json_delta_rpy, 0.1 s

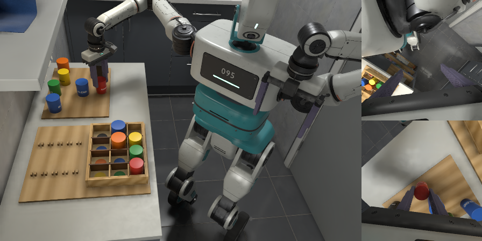R 204 -559 70, 0 0 -100, 100 -1 0, 46. L 218 214 333, 0 0 -100, 0 100 0, 128. Base. Camera 933 326 911, -62 -38 -68, -59 80 9

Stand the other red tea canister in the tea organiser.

{"right": {"position": {"x": -1.5, "y": 4.9, "z": 19.5}, "grip": 0.28}}
